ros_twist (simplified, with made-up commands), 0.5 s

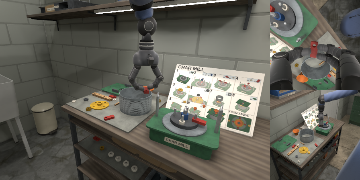R 805 -300 199, 1 1 -100, -84 54 0, 15, tips 0 -22 160, 15 15 160, -15 15 160. Base. Camera 351 -758 433, 61 71 -35, 76 -65 1

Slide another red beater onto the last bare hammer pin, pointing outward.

twist: {linear: {x: 0.066, y: -0.134, z: 0.041}, angular: {x: -0.01, y: 0.00, z: 1.06}}
gripper: {position: 0.000}
thumb: {thumb_x: 0.000, thumb_y: 0.000, thumb_z: 0.000}
index: {index_x: 0.000, index_y: 0.000, index_z: 0.000}
middle: {middle_x: 0.000, middle_y: 0.000, middle_z: 0.000}
cmd_vel: {linear: {x: 0.000, y: 0.000}, angular: {z: 0.000}}
